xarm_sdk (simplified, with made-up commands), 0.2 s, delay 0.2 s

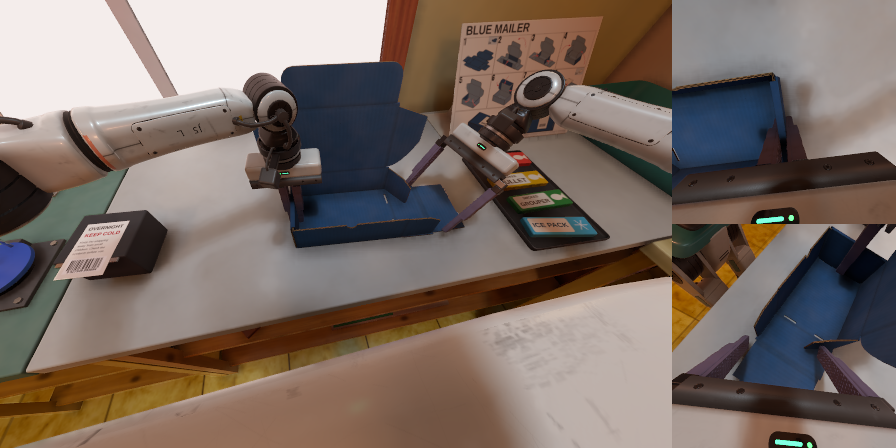R 423 -301 37, -10 57 -82, 95 30 9, 128. L 478 -3 15, 1 0 -100, 11 99 0, 8. Base. Head -14 54. Camera 140 -18 428, 57 -14 -81, -23 -97 0
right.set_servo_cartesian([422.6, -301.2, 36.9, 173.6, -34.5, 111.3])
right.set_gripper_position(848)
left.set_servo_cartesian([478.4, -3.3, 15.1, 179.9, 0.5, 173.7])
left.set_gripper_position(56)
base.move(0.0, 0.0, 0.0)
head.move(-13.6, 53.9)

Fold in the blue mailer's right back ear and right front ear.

right.set_servo_cartesian([420.9, -279.4, 36.3, 173.5, -34.9, 99.9])
left.set_servo_cartesian([479.0, -2.3, 12.7, 179.8, -0.2, 174.4])
left.set_gripper_position(0)
head.move(-13.7, 53.9)
